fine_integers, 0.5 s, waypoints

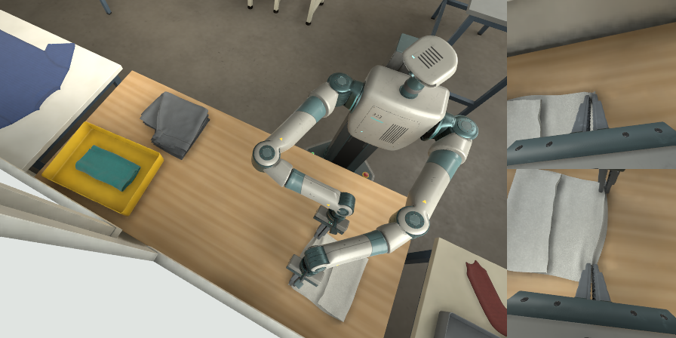R 597 -64 818, 34 -3 -94, -11 -99 -1, 5. L 819 -93 818, 34 -4 -94, -10 -99 0, 6. Base. Camera 879 -266 1986, -35 -15 -92, -42 91 1
59702,-6351,81810,30764,-1708,5422,474,81892,-9298,81839,30702,-1562,5420,614,0,0,0

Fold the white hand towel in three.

59780,-5362,85232,30780,-1702,5302,0,82050,-8130,85664,30736,-1545,5407,0,4,3,0
